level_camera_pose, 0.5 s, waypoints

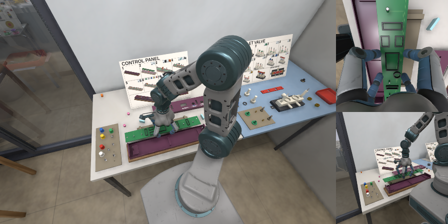R -24 675 412, 0 100 1, 49 0 87, 80, tips 0 -49 157, 50 0 157, 0 50 157, -49 0 157. Base. Head -23 52. Camera 760, 0 79 61, 100 0 0
R494669353500600501549500587080t500500500i500500500m500500500r500500500 B500500500 E500500

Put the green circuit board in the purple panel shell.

R499670340500600500549500587065t500507499i488500497m500488497r512500497 E501500
